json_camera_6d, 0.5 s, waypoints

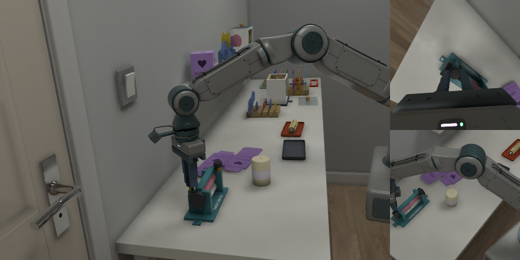R -11 137 1043, 8 95 30, -45 -23 86, 24. Base. Camera 543, -8 -95 -30
{"arm": {"position": [-0.011, 0.137, 1.043], "rotation": [-0.887, 0.210, -0.411, -0.454, -0.234, 0.860], "gripper": 0.024}, "base": [0.000, 0.000, 0.000]}

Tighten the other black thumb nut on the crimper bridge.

{"arm": {"position": [-0.012, 0.138, 1.042], "rotation": [-0.981, 0.023, 0.192, 0.176, -0.309, 0.935], "gripper": 0.000}, "base": [0.000, 0.000, 0.000]}
